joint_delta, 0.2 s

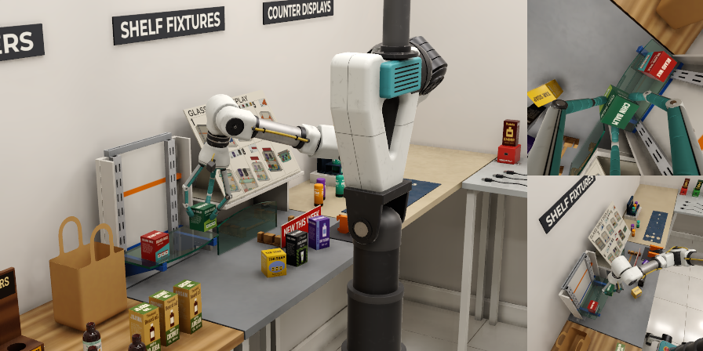R joints 43 31 -54 110 42 -100 54, 588 -125 179, 24 1 -97, 97 5 24, 53, tips 0 -24 199, 32 18 199, -32 19 199. Torso joints 494. Base. Camera -739 1393 837, 57 -77 -27, -80 -59 -1

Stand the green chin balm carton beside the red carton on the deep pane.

R533434473375478550470485t500506498i489496498m511496498
